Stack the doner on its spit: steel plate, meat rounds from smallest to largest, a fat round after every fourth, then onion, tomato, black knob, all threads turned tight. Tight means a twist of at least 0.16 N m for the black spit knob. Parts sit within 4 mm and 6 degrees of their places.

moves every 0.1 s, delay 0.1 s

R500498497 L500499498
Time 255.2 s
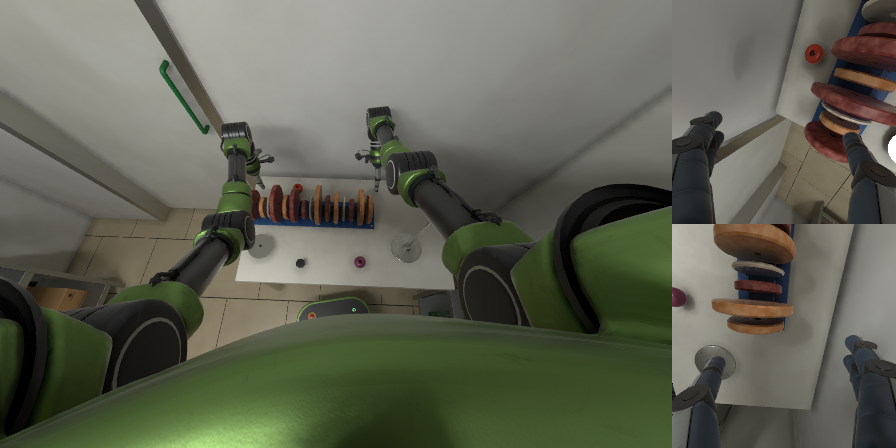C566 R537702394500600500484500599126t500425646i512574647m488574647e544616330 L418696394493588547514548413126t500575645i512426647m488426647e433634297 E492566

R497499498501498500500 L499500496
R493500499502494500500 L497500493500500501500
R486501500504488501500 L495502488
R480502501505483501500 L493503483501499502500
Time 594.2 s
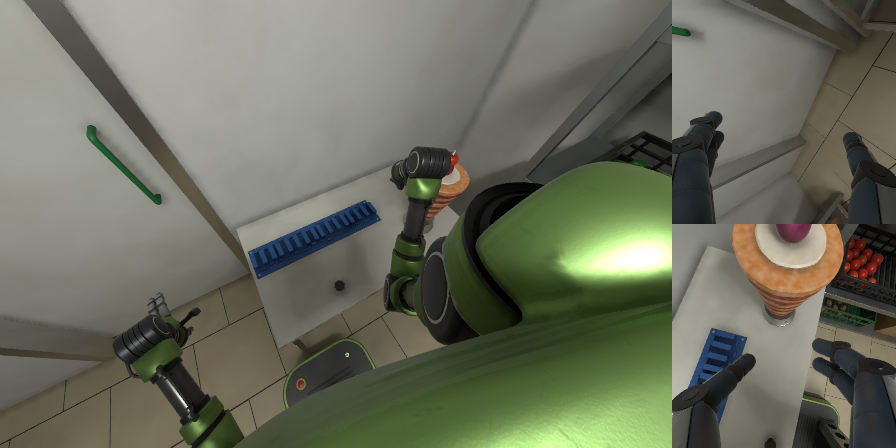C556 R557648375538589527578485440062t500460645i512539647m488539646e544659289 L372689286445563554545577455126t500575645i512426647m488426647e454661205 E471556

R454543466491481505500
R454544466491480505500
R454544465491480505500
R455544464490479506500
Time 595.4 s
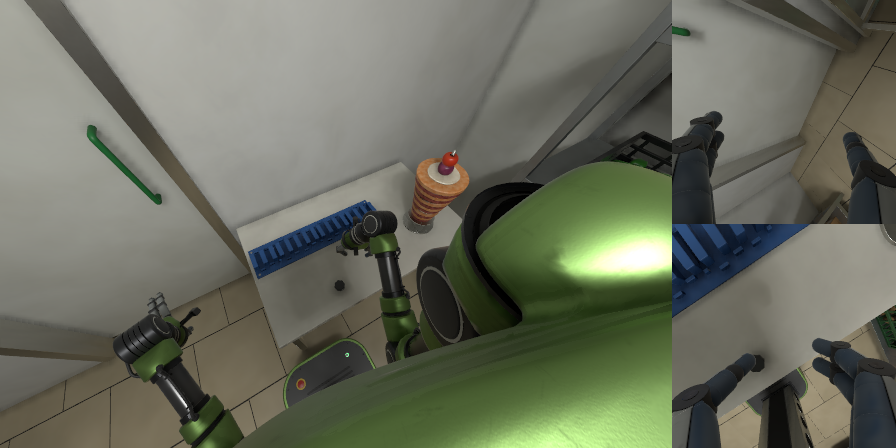C556 R514693339508599511599490510062t500460645i512539647m488539646e546661253 L372689286445564554545577455126t500575645i512426647m488426647e454661205 E471556

R470546462491481506500
R476540469492484505500
R484532477495489504500
R491519487497493502500
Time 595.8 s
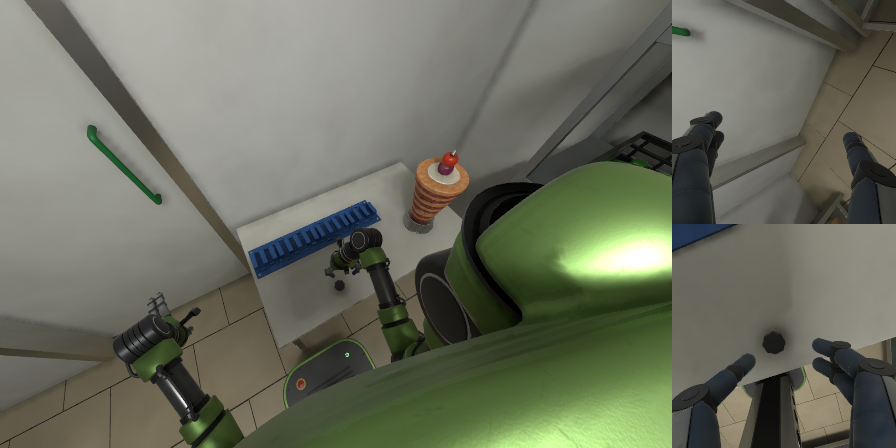C556 R504708327502600502595498531062t500460645i512539647m488539646e548660250 L372689286445563554545577455126t500575645i512426647m488426647e454661205 E471556

R496509493
hold
hold
hold
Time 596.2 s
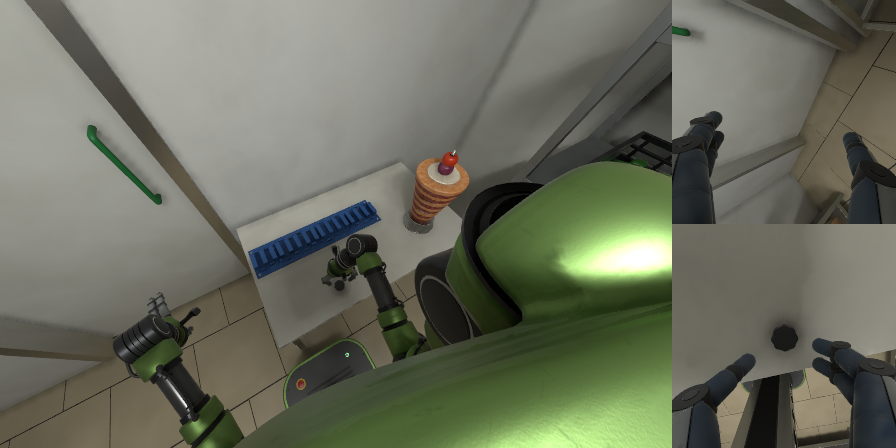C556 R502711325500600500594500535062t500460645i512539647m488539646e549660250 L372689286445563554545577455126t500575645i512426647m488426647e454661205 E471556

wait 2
R501500501
R502500501
hold
R501500500
hold
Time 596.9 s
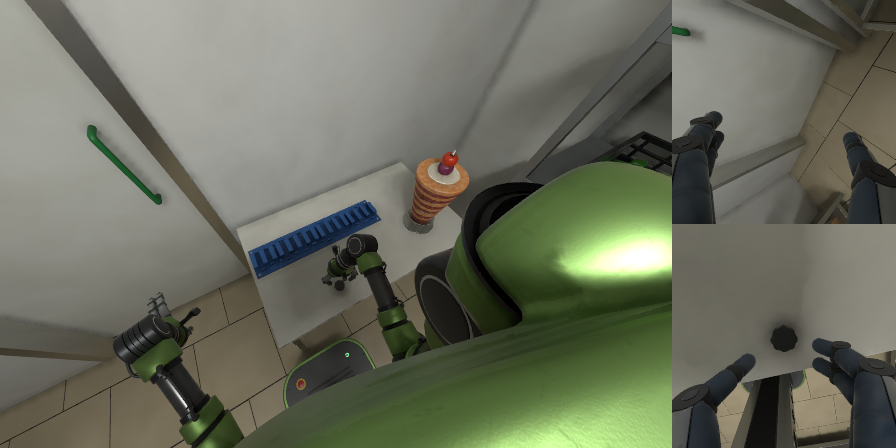C556 R502711325500600500594500535062t500460645i512539647m488539646e548660250 L372689286445563554545577455126t500575645i512426647m488426647e454661205 E471556

hold
R500511499
R500522499
R500532499
R500534499
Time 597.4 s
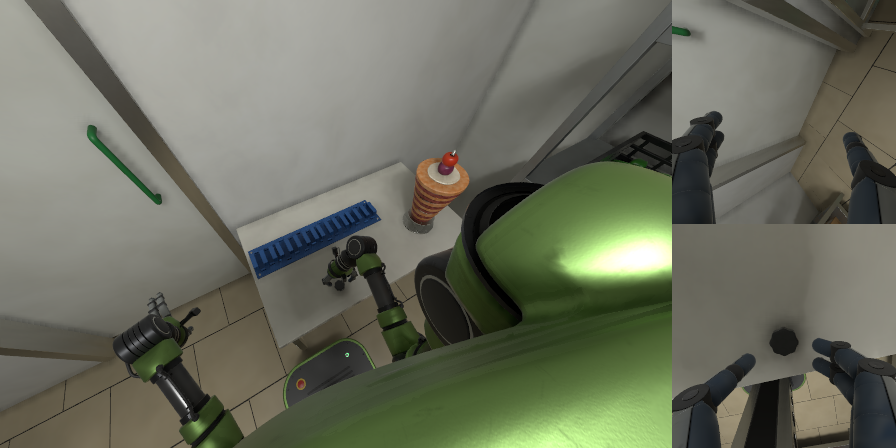C556 R502719325500600500594500535062t500460645i512539647m488539646e548660250 L372689286445563554545577455126t500575645i512426647m488426647e454661205 E471556

R500531499
R501525499
R501515499
R501507499
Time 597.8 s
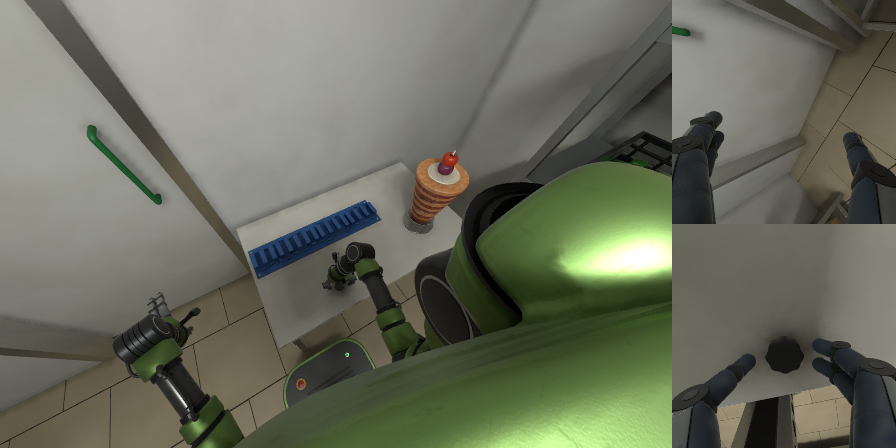C556 R502726325500600500594500535062t500460645i512539647m488539646e548660251 L372689286445563554545577455126t500575645i512426647m488426647e454661205 E471556

hold
hold
hold
Rt500508500i500492500m500492500
Rt500512500i500488500m500488500
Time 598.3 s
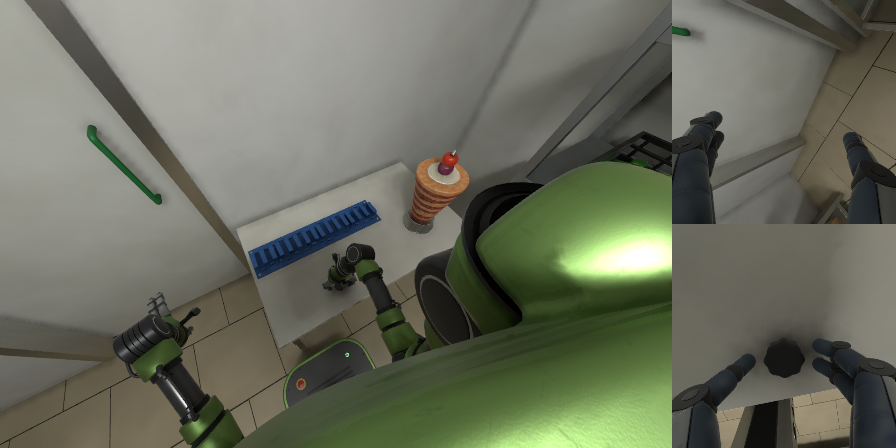C556 R502727325500600500594500535060t500461645i512538647m488538646e548660251 L372689286445563554545577455126t500575645i512426647m488426647e454661205 E471556

Rt500512500i500488500m500488500
Rt500512500i500488500m500488500
Rt500503500i500498500m500498500
Rt500507498i500495498m500495499
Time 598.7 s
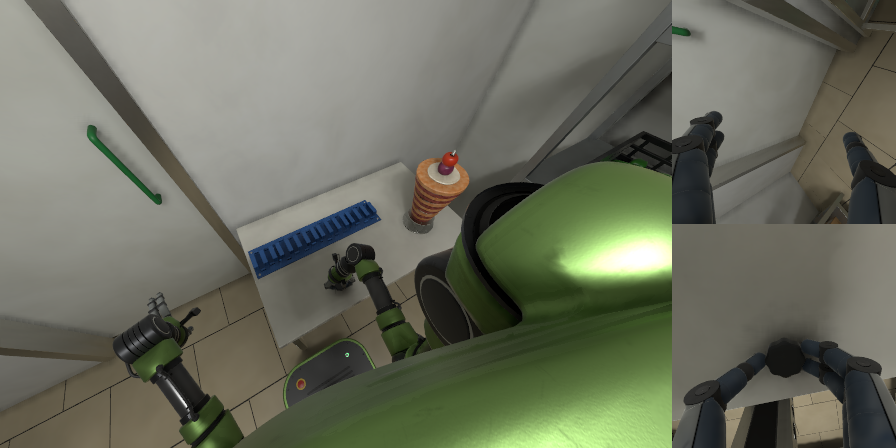C556 R502727325500600500594500535035t500473646i512526647m488526647e548660251 L372689286445563554545577455126t500575645i512426647m488426647e454661205 E471556

Rt500512496i500491497m500491497
Rt500514495i500488497m500489497
hold
Rt500513496i500488497m500488497
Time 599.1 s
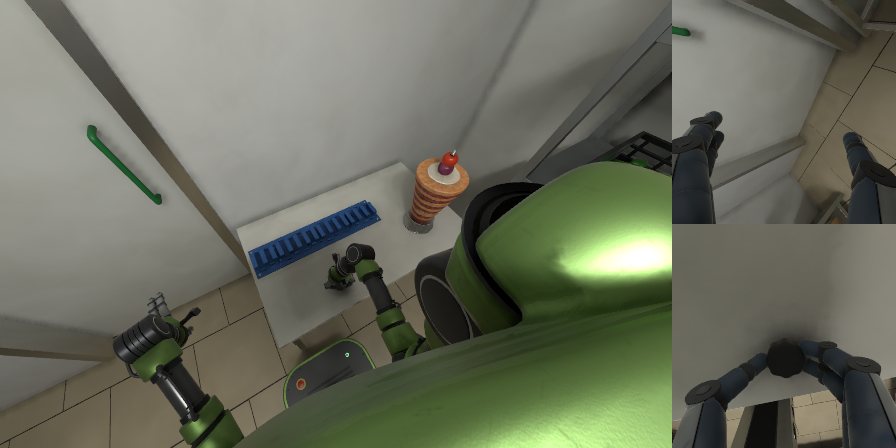C556 R502727325500600500594500535033t500475644i512525646m488525646e548660251 L372689286445563554545577455126t500575645i512426647m488426647e454661205 E471556

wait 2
R500498500 L500498499
R500494500e500494500 L500493499e500494500
R500486499e500487500 L500486499e500487500
R500478499e500479500 L501478499e500479500
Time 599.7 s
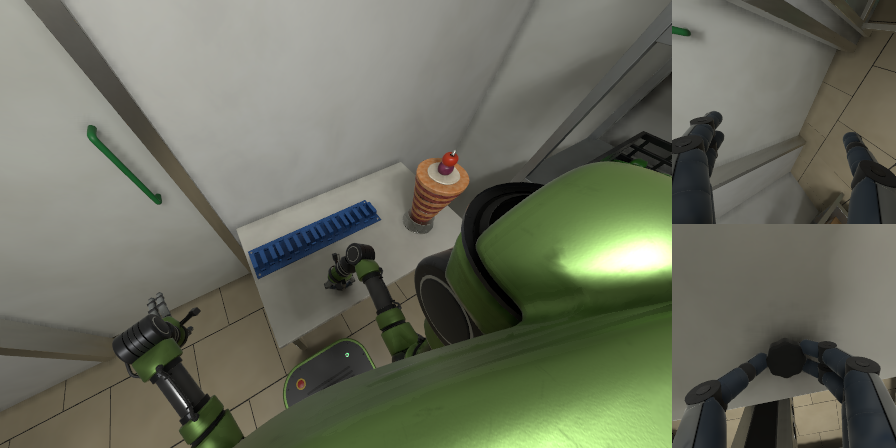C556 R502727325500600500594500535033t500475644i512525646m488525646e548659251 L372689286445563554545577455126t500575645i512426647m488426647e454660205 E471556

R501471499e500475499 L501471499e499475500
R501468499e500473500 L501468499e499473501
R501467499e500472500 L501467499e499473501
R500470499e500473500 L500470500e499473501
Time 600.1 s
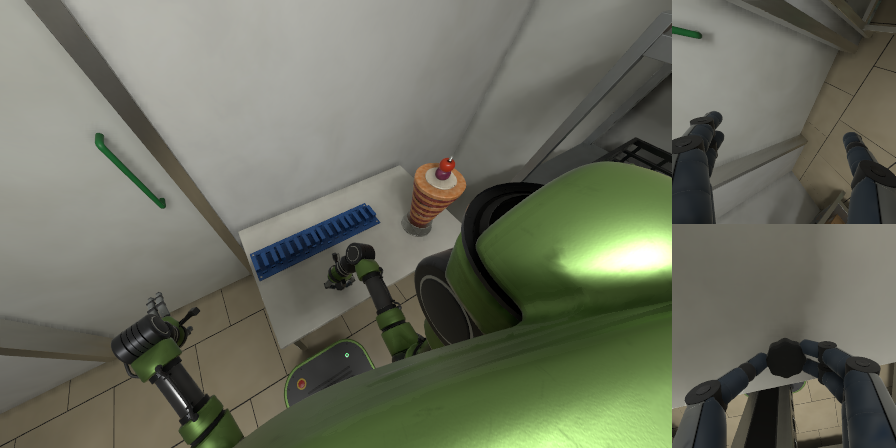C556 R502725325500600500594500535033t500475644i512525646m488525646e548659250 L372688286445564554545577455126t500575645i512426647m488426647e454660205 E471556

R500473500e500473500 L500473500e500473500
R500474500e500473500 L500474500e500473500
R500474500e499473500 L501473499e501473499
R501473499e500473500 L501473499e501473499
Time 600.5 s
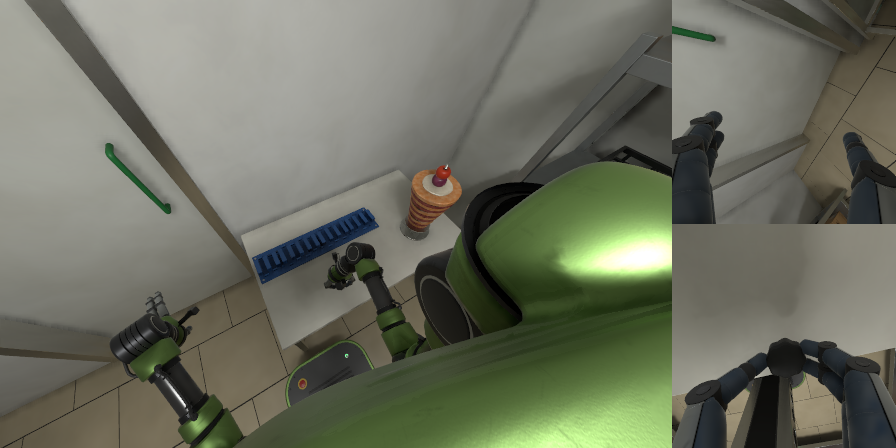C556 R502725325500600500594500535033t500475644i512525646m488525646e548659251 L372688287445563554545577455126t500575645i512426647m488426647e454660205 E471556

R501472499e500473500 L501472499e500473500
R501471499e500473500 L501472499e500473500
R500472499e500473500 L500472499e500473500
R500473499e500473500 L500473499e500473500
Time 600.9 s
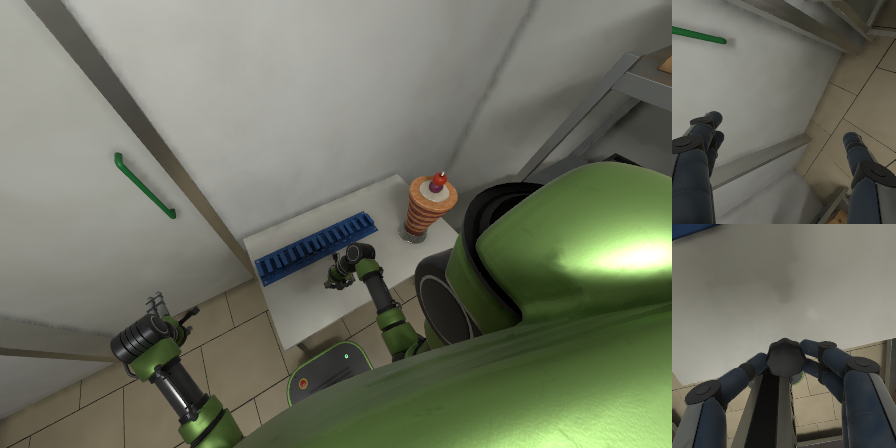C556 R502725325500600500594500535033t500475644i512525646m488525646e548659250 L372688286445564554545577455126t500575645i512426647m488426647e454660205 E471556

R500475499e500473500 L500474499e500473500
R501479499e499473501 L501478499e501473499
R501485499e499479501 L501485499e501479499
hold
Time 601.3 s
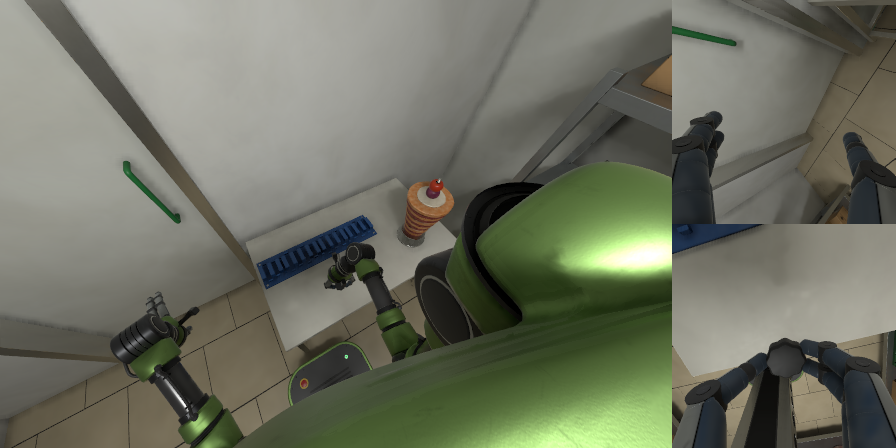C556 R502726325500600500594500535033t500475644i512525646m488525646e548660251 L372689286445563554545577455126t500575645i512426647m488426647e454661205 E471556

hold
hold
hold
R508493507500503501500
R517486515500507501500
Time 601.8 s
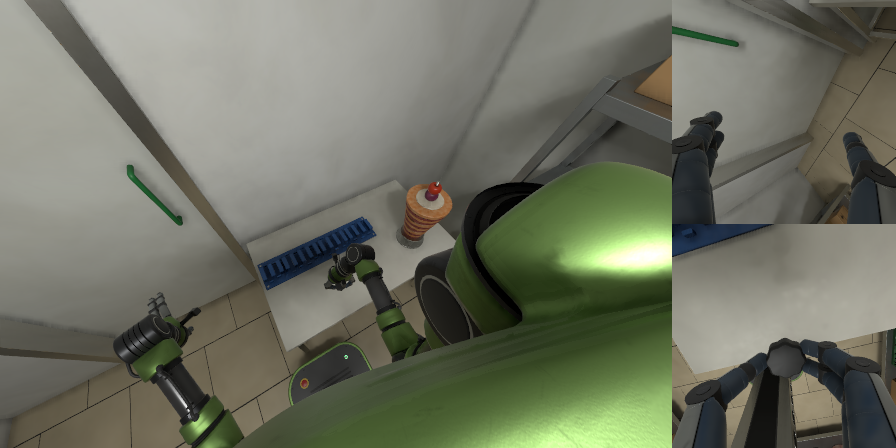C556 R502727325500600500594500535033t500475644i512525646m488525646e548660251 L372689286445564554545577455126t500575645i512426647m488426647e454661205 E471556

R530476527501512501500
R539470534501515500500
R544465539501517500500
R546462541501518499500
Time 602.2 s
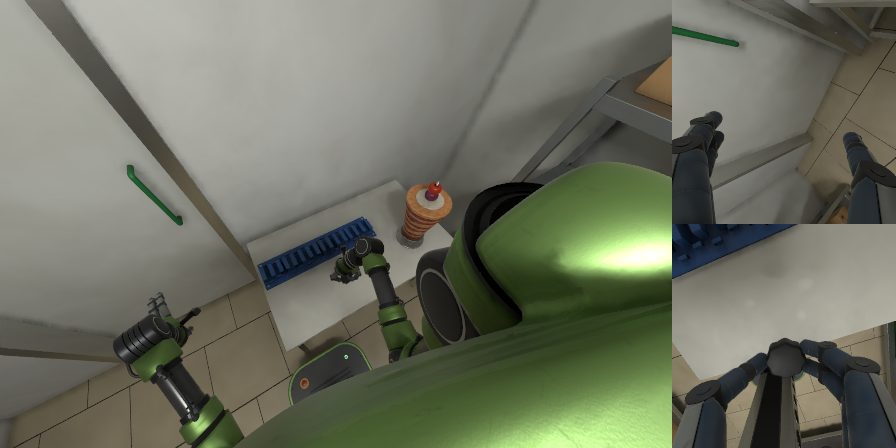C556 R513718335499600501598501520033t500475644i512525646m488525646e544661253 L372689286445563554545577455126t500575645i512426647m488426647e454661205 E471556

R546461542501519499500
R547460542501519499500
R547460542501519499500
R547460542501518499500
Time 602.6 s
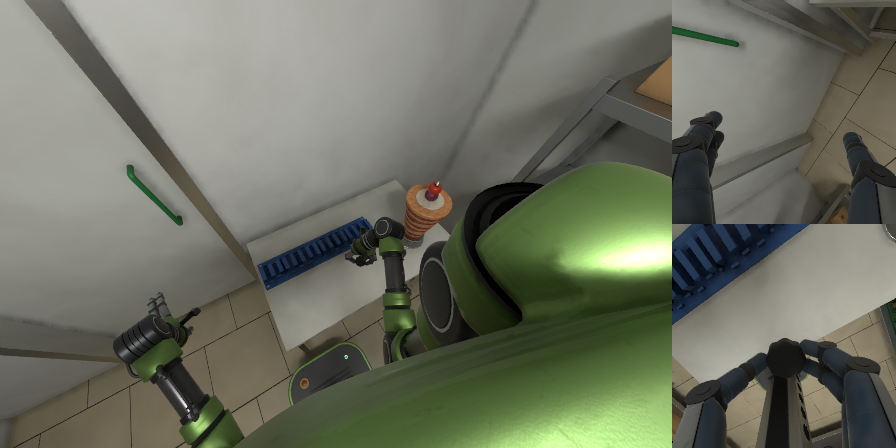C556 R526707348499600502600501502033t500475644i512525646m488525646e542662263 L372689286445563554545577455126t500575645i512426647m488426647e454661205 E471556

R547460541500518499500
R547460541500518500500
R547460540500519500500
R548461540500519500500
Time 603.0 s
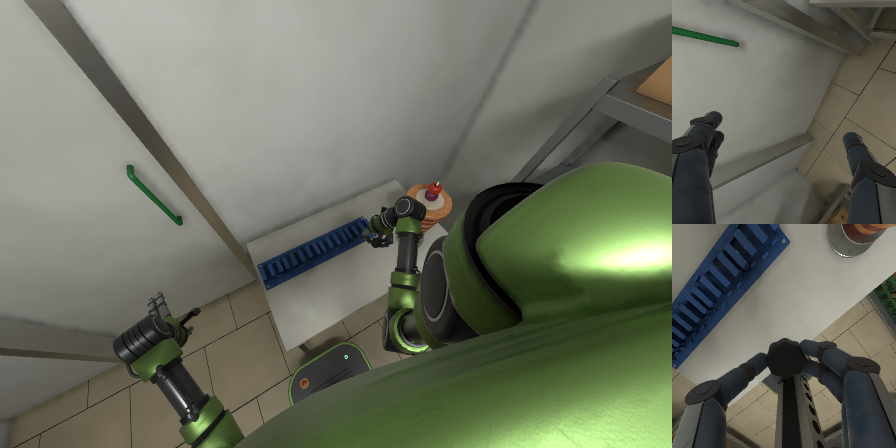C556 R542694362500600502598501481033t500475644i512525646m488525646e544661278 L372689286445563554545577455126t500575645i512426647m488426647e454661205 E471556

R548461540500518499500
R549461540500518499500
R549461539500517499500
R549461539500518500500
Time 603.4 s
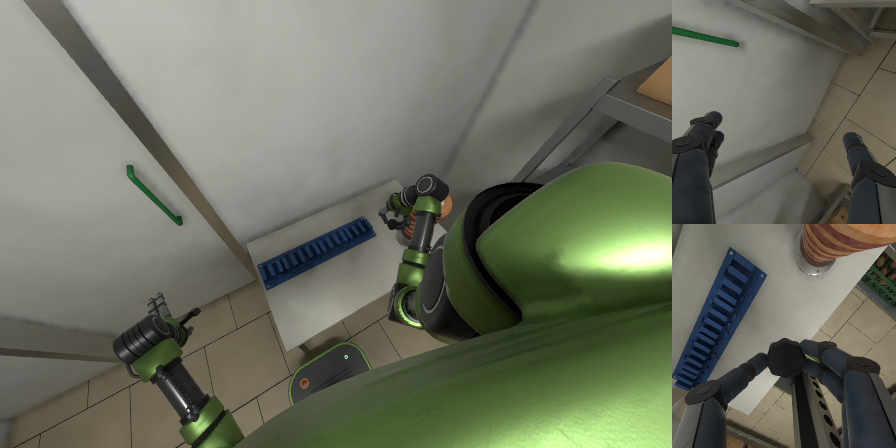C556 R557681376500600502592501461033t500475644i512525646m488525646e550658294 L372689286445563554545577455126t500575645i512426647m488426647e454661205 E471556

R549461539500517500500
R550462539500517500500
R550462538500517500500
R550463538500517500500
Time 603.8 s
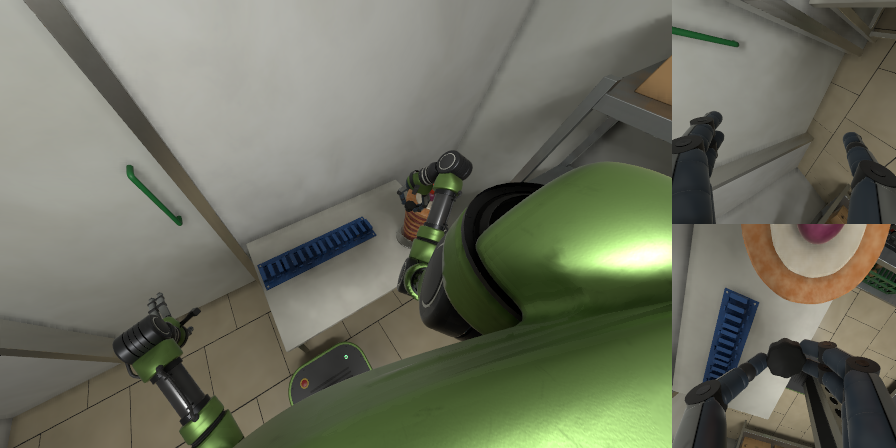C556 R573669389500600501582501443033t500475644i512525646m488525646e560650309 L372689286445563554545577455126t500575645i512426647m488426647e454661204 E471556

R549463537500517500500
R548465535500516500500
R540470528500513500500
R531476520500510500500t500512497m500487496
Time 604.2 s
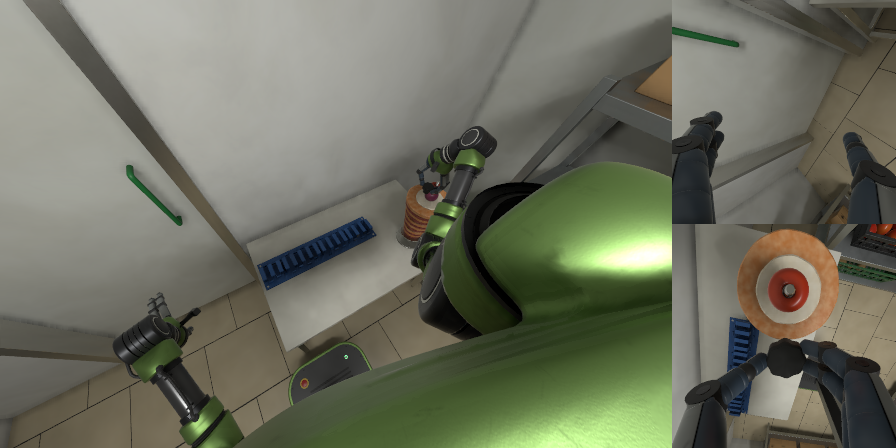C556 R591657403499600500569501428033t500475644i512525646m488525646e569640321 L372689286445563554545577455126t500575645i512426647m488426647e454661204 E471556

R518485511500506499500
hold
R502496500
hold
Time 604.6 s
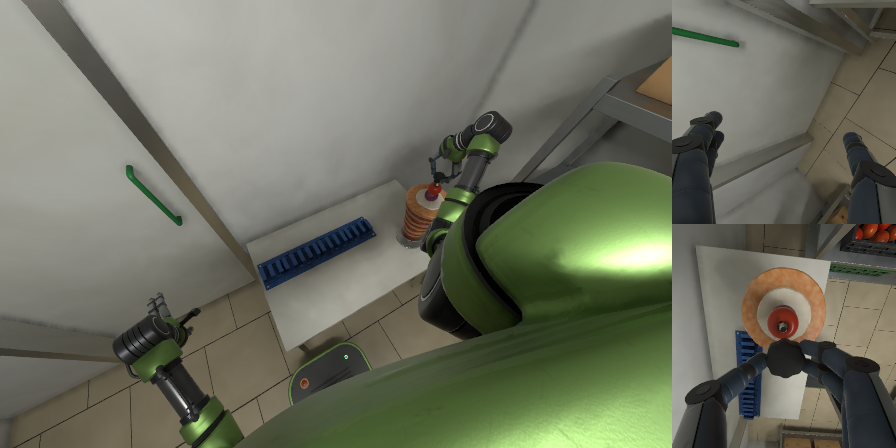C556 R596653406500600500565500424033t500475645i512524646m488524646e571636324 L372689286445563554545577455126t500575645i512426647m488426647e454661204 E471556

hold
hold
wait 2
R499499497
R498498497
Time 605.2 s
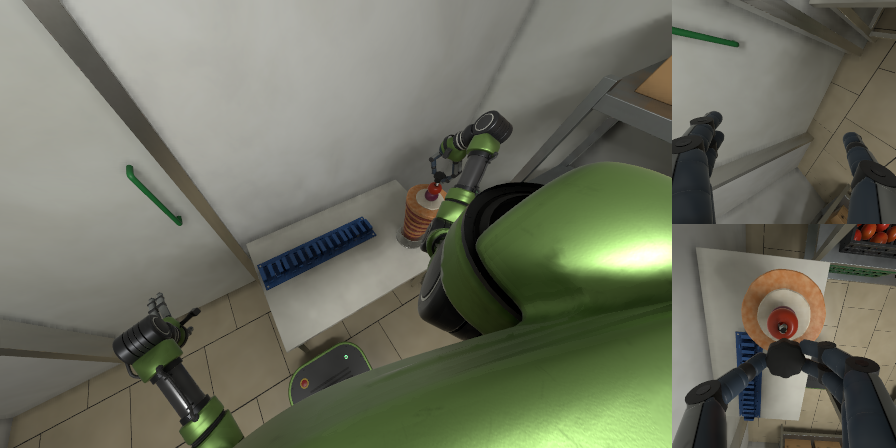C556 R596653406500600500565500424033t500475645i512524646m488524646e571636324 L372689286445563554545577455126t500575645i512426647m488426647e454661204 E471556

hold
R499498498
hold
hold
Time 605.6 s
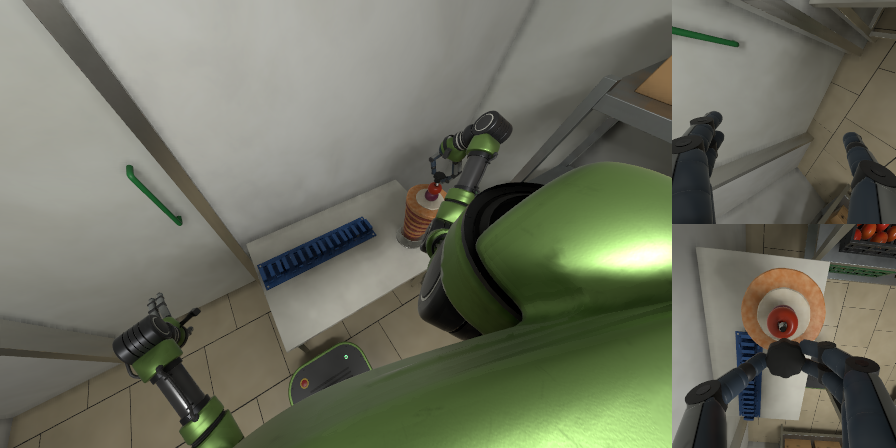C556 R596653406500600500565500424033t500475645i512524646m488524646e571636324 L372689286445563554545577455126t500575645i512426647m488426647e454661204 E471556

R501499499
R502500500
R503500502
R504501503
R504501503
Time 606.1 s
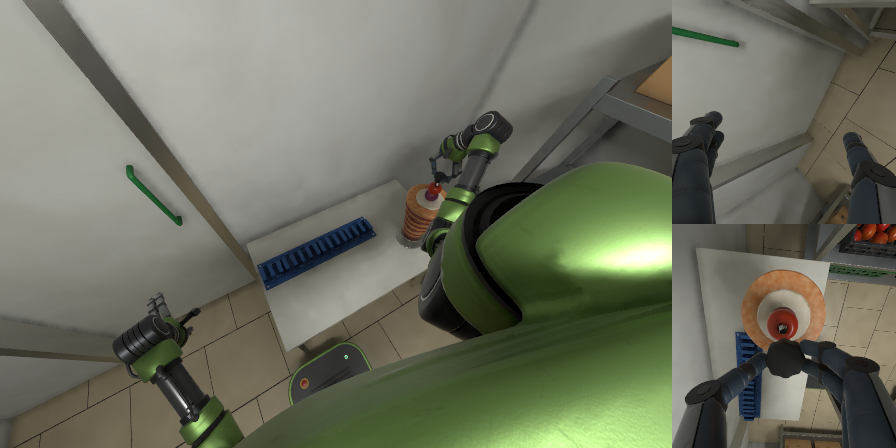C556 R596654407500600500565500424033t500475645i512524646m488524646e572635325 L372689286445563554545577455126t500575645i512426647m488426647e454661204 E471556

R504501503
R504501502
R504500502
R505500502
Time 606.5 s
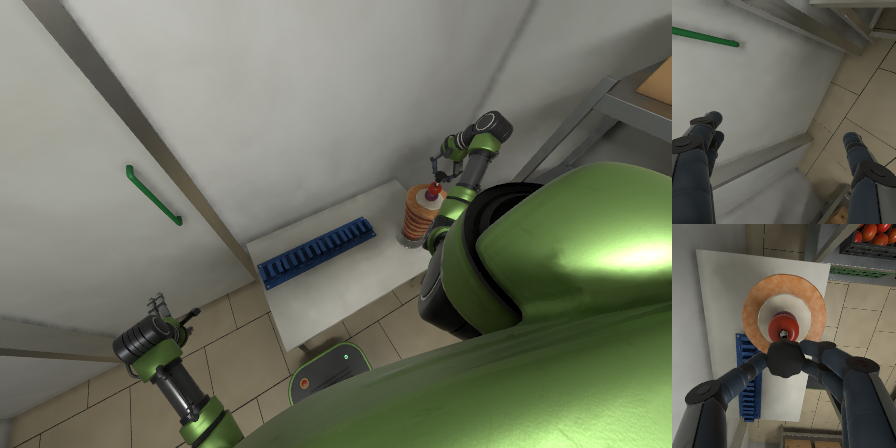C556 R598654408500600500565500424033t500475645i512524646m488524646e573634325 L372689286445563554545577455126t500575645i512426647m488426647e454661204 E471556

R505500503
R504502502
R502503501
R500505499
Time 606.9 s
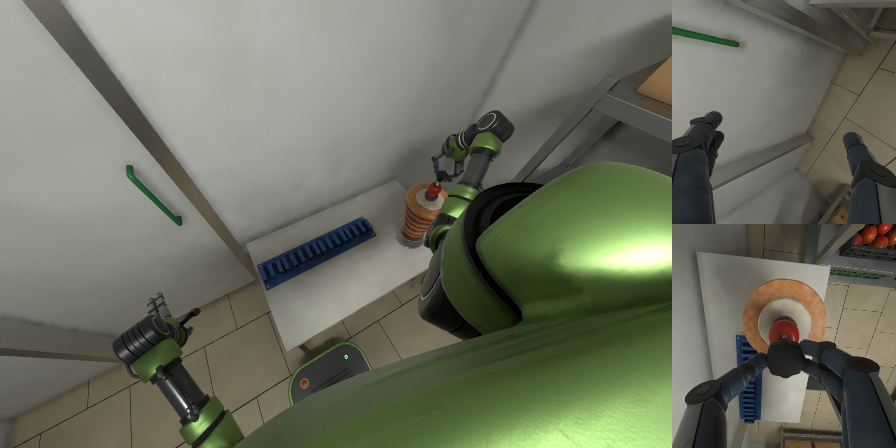C556 R599655410500600500565500424033t500475645i512524646m488524646e573633326 L372689286445563554545577455126t500575645i512426647m488426647e454661204 E471556

R499505499
R499506498
R499505498
R499506498
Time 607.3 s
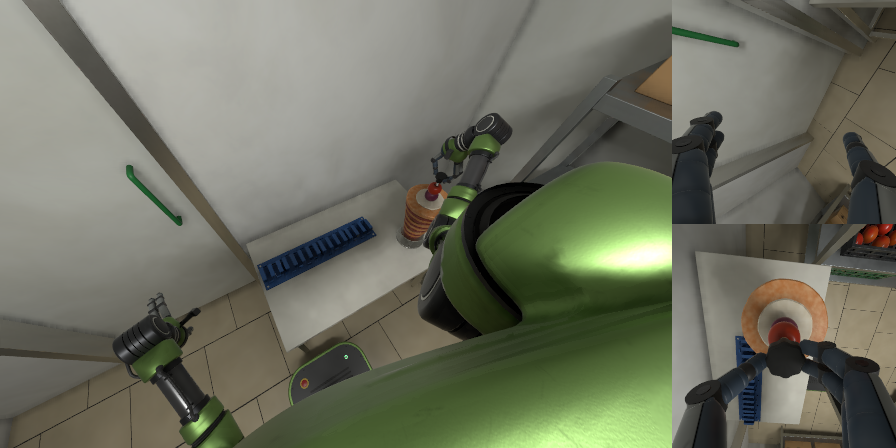C556 R599657410500600500565500424033t500475645i512524646m488524646e573634326 L372689286445563554545577455126t500575645i512426647m488426647e454661204 E471556

R500505499
R500505499
R500505499
R499505498
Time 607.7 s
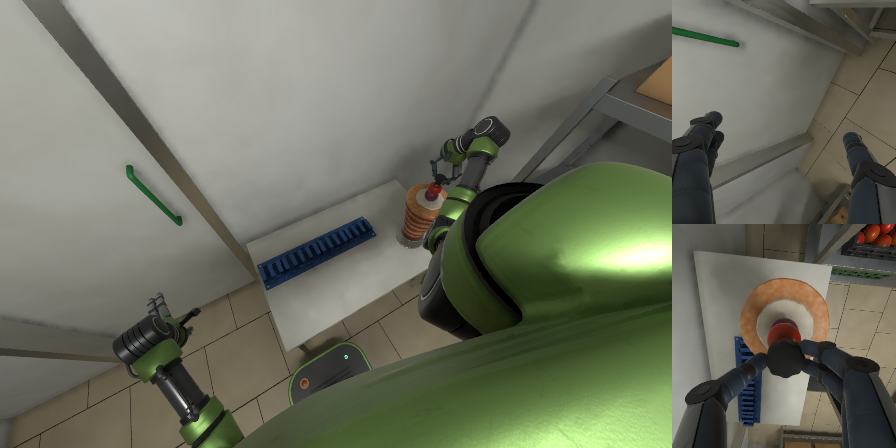C556 R599659410500600500565500424033t500475645i512524646m488524646e573635325 L372689286445563554545577455126t500575645i512426647m488426647e454661204 E471556

R499498498
hold
hold
hold
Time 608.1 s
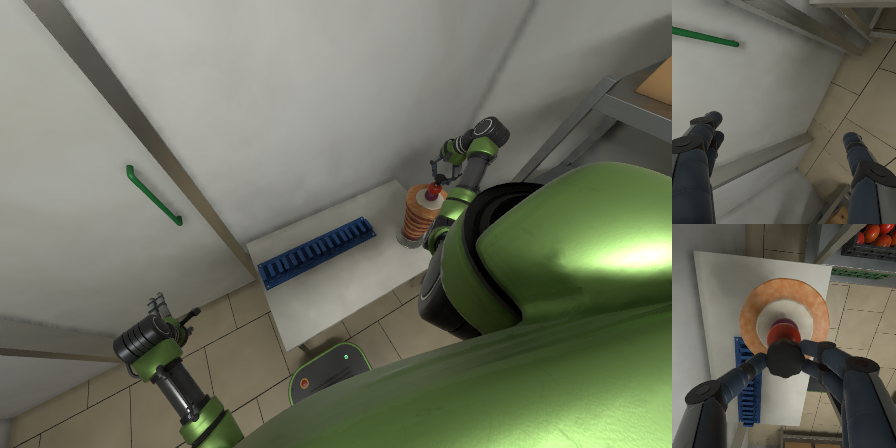C556 R599659410500600500565500424033t500475645i512524646m488524646e573635325 L372689286445563554545577455126t500575645i512426647m488426647e454661204 E471556

hold
hold
R499499499500515500500
R499499499500529500500m500489497
R500499499500541500500
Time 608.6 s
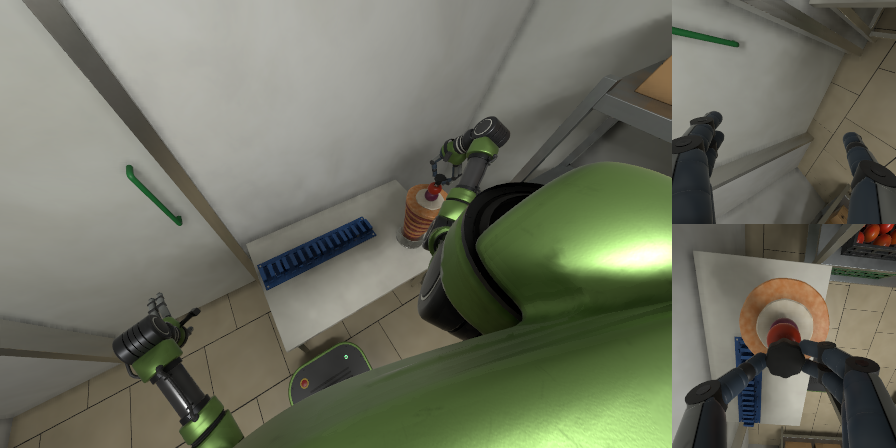C556 R599659410500600500559500420033t500475645i512524646m488524646e572636324 L372689286445563554545577455126t500575645i512426647m488426647e454661204 E471556

R500499499501542500500
R500499499501531500500
R499499499501517500500
hold
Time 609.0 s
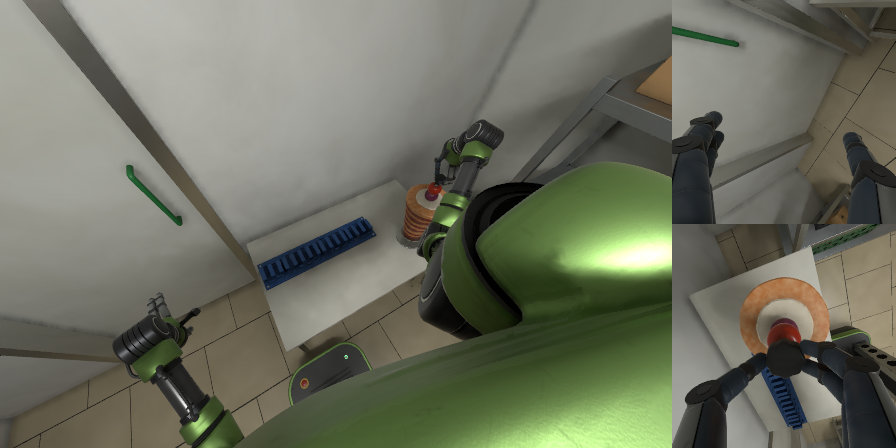C556 R600659410500600500521500402033t500475645i512524646m488524646e569639322 L372689286445563554545577455126t500575645i512426647m488426647e454661204 E471556

hold
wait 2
Rt500507499i500494499m500494499
Rt500499500i500499500m500499500
Rt500498500i500501500m500501500
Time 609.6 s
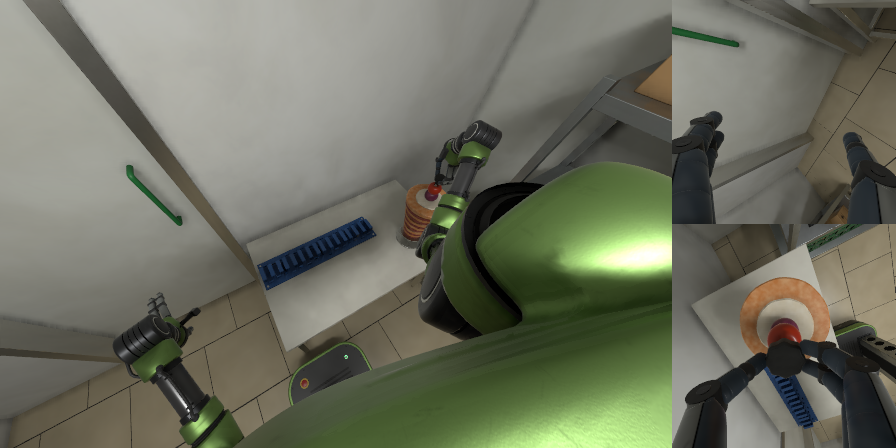C556 R600659410500600500519500402035t500474645i512525647m488525646e568639322 L372689286445563554545577455126t500575645i512426647m488426647e454661205 E471556

Rt500497500i500503500m500503500
Rt500497500i500504500m500504500
hold
Rt500498500
Ri500501500
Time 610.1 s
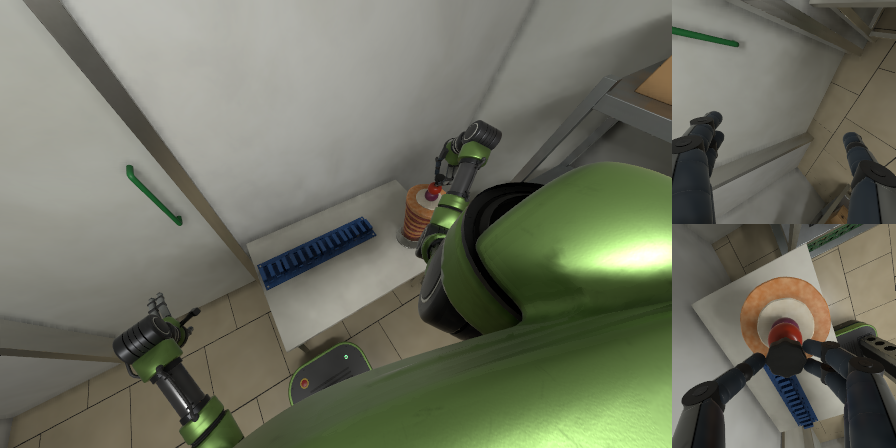C556 R599659410500600500519500402042t500470645i512529647m488529646e568639322 L372689286445563554545577455126t500575645i512426647m488426647e454661204 E471556

R493498496t500498500i500501500m500501500
R481498493i500501500
R480499488i500501500m500501500
R494499482500499500500i500501500
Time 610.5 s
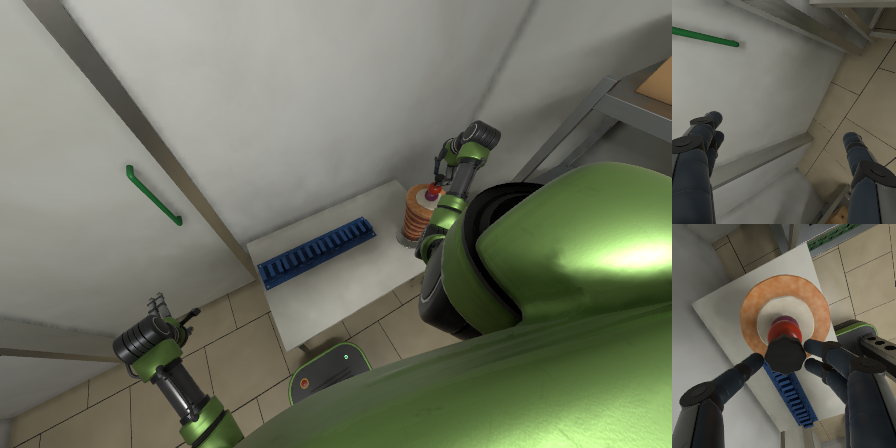C556 R596659409500600500519500402044t500469645i512530647m488530646e566641320 L372689286445563554545577455126t500575645i512426647m488426647e454661204 E471556

R514499484500498500500
R531499492
R534499506499498500500
R529500519499498500500t500506500
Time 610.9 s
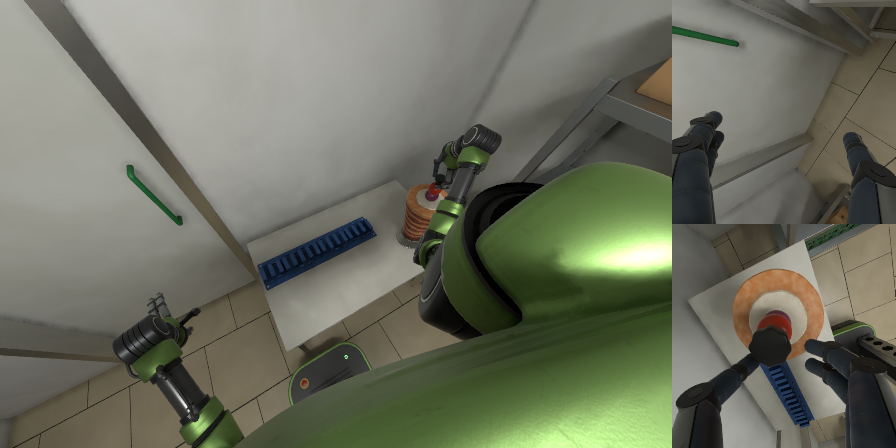C556 R600659406500600501521501402052t500461646i512531647m488530646e570641320 L372689286445564554545577455126t500575645i512426647m488426647e455661204 E471556

R512500524499498500500t500509499
R491499523500497500500t500505500
R473498512501497499500t500501500
R463498499501497499500t500499500
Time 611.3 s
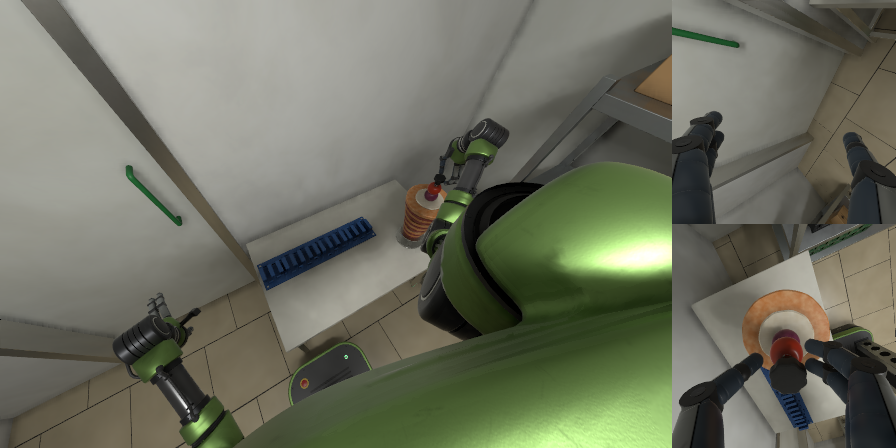C556 R603660413499600499524499403046t500469645i512531647m488534647e570636325 L372689286445563554545577455126t500575645i512426647m488426647e453661204 E471556

R465499486
R478499475500498500500m500490499
R497500472500498500500i500492499m500496500
R518500477500497501500m500499500
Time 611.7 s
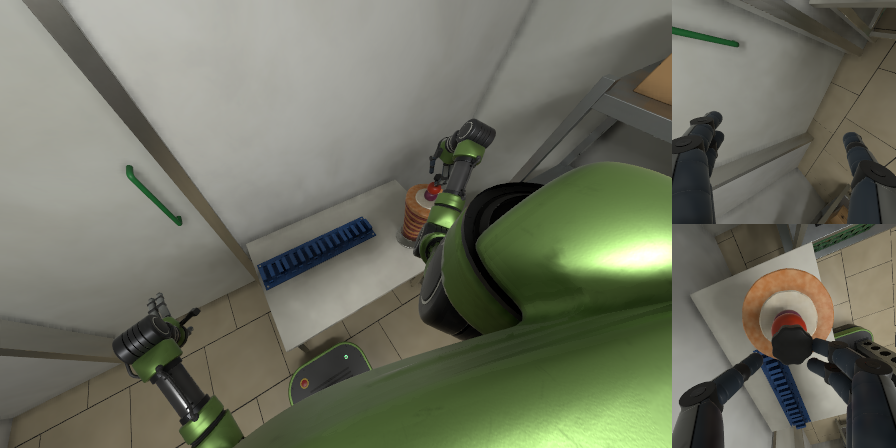C556 R594659409500600500526500404047t500468645i512533647m488531646e566641320 L372689286445564554545577455126t500575645i512426647m488426647e454661205 E471556

R531499490500497501500i500499500
R535499504500497501500
R529499516500498500500m500501500
R514500524500498500500t500508499
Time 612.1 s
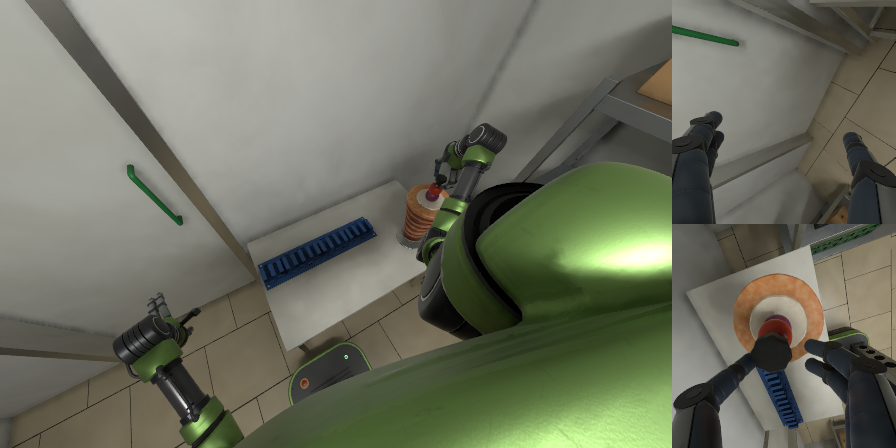C556 R603659407499600500530500405052t500462646i512531647m488530646e572638321 L372689286445564554545577455126t500575645i512426647m488426647e455661204 E471556

R493499524500498499500t500507499
R474498515500497499500t500502500
R465498500500497499500
R464498486501497500500t500499501m500495500
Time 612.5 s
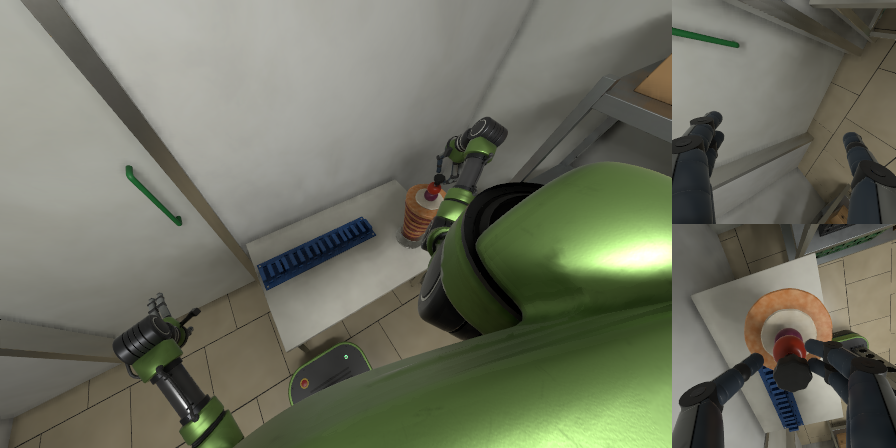C556 R601660414500600499533499405048t500469645i512531647m488538647e569636325 L372689286445563554545577455126t500575645i512426647m488426647e453661204 E471556

R476499477m500490499
R494500472500498501500t500499500i500493499
R514500476500498500500i500493499m500498500
R530500487500497500500i500498500
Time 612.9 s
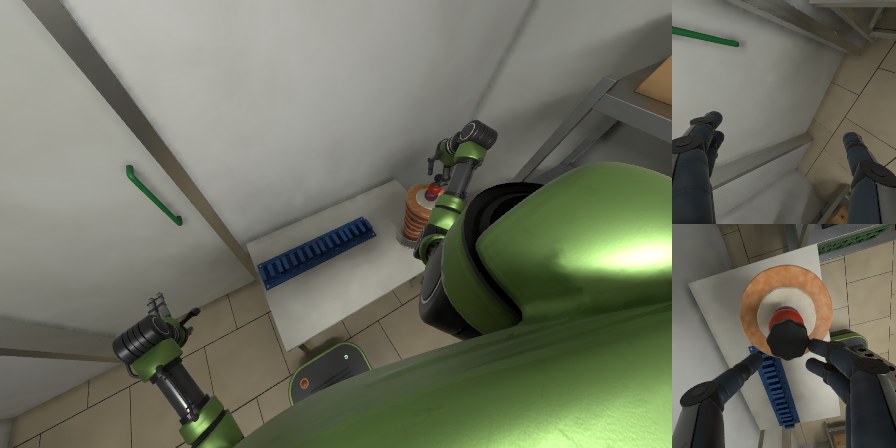C556 R595660407500600500535500406046t500468646i512532647m488530646e568641320 L372689286445564554545577455126t500575645i512426647m488426647e454661204 E471556

R534499503500497500500m500501500
R530499517500497500500i500501500m500501500
R517500523499498500500t500508499
R496499524500498500500t500508499
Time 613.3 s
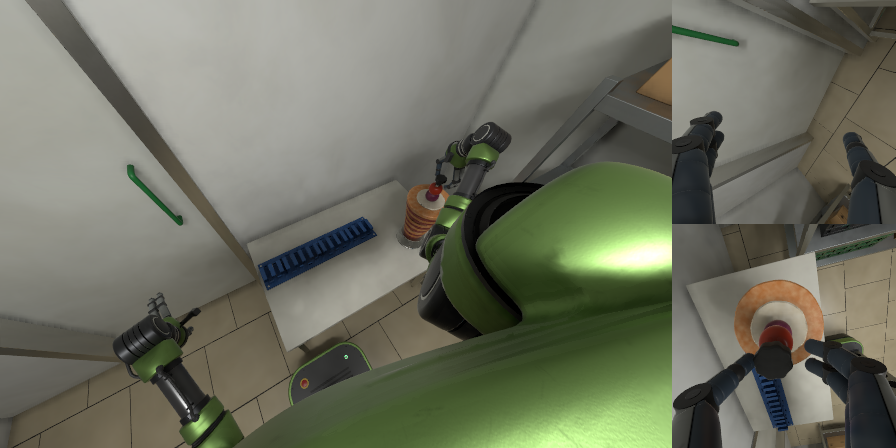C556 R605660409500600500539500408049t500465646i512531647m488531646e574636323 L372689286445563554545577455126t500575645i512426647m488426647e455661204 E471556

R477498516500498500500t500503500
R465498502501497500500t500500501
R466498486t500499500
R475499474501497500500t500499500m500491499
